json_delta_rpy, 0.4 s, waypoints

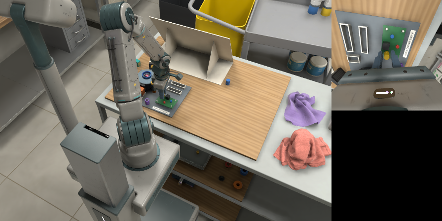R 424 96 58, 0 0 -100, -98 -21 0, 24. Base. Camera -467 -446 1180, 55 33 -77, 48 -88 -3

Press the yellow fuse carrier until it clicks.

{"arm": {"position": {"x": 0.1, "y": 0.4, "z": 21.3}}, "base": {"forward": -0.1, "left": 0.0, "turn_left": 0.0}}
